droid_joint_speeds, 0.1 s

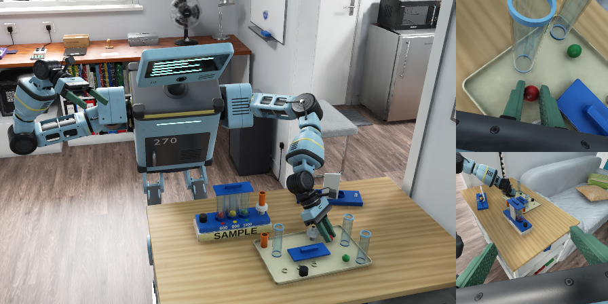R joints 65 75 39 132 -54 85 -3, 305 -296 422, 58 70 -42, 81 -53 25, 110. L joints -40 138 42 84 -115 54 97, 672 431 25, 47 40 -79, 64 -77 0, 22. Torso joints 336. Base. Camera 1800 -194 975, -87 21 -46, 23 97 1

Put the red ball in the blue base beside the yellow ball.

[0.00, 0.00, 0.01, 0.00, 0.00, 0.01, 0.00, 0.00, 0.09, -0.02, 0.00, 0.04, 0.06, 0.05, -0.06, 0.84, 0.000, 0.000, 0.000, 0.00]
